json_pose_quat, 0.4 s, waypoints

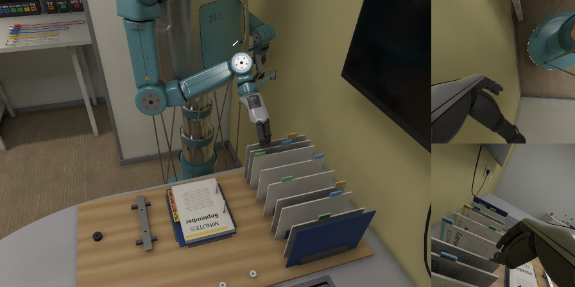R 382 -125 970, 25 8 -96, 68 -72 12, 8, tips 15 35 124, 22 58 126, 4 58 125. L 15 318 888, -80 14 -59, -60 -29 74, 96, tips 15 12 123, 21 -106 124, 4 -106 125. Base. Camera 728 -795 1592, -47 59 -66, 77 63 2
{"right": {"position": [0.382, -0.125, 0.970], "rotation": [0.012, 0.918, 0.374, 0.132], "gripper": 0.008, "thumb": [0.015, 0.035, 0.124], "index": [0.022, 0.058, 0.126], "middle": [0.004, 0.058, 0.125]}, "left": {"position": [0.015, 0.318, 0.888], "rotation": [0.217, 0.699, -0.553, -0.398], "gripper": 0.096, "thumb": [0.015, 0.012, 0.123], "index": [0.021, -0.106, 0.124], "middle": [0.004, -0.106, 0.125]}, "base": [0.000, 0.000, 0.000]}

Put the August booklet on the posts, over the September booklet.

{"right": {"position": [0.384, -0.040, 0.963], "rotation": [0.130, 0.875, 0.459, 0.088], "middle": [0.004, 0.059, 0.125]}, "left": {"position": [0.015, 0.319, 0.887]}}
